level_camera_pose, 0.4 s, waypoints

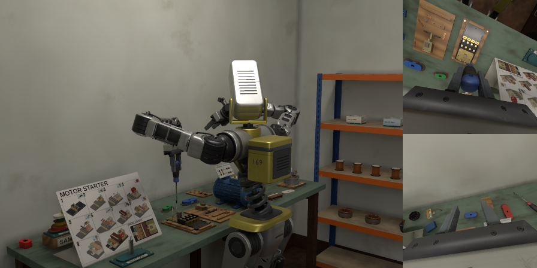R 47 293 2268, -59 62 52, 66 0 75, 50. L -118 448 1967, 9 100 -5, -52 1 -85, 32. Base. Camera 717, 0 14 99, 100 0 0
R512573817441562552566500575050 L470612742509600495448501415032 B500500500

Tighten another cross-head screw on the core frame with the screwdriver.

L473609744510599503525501403023
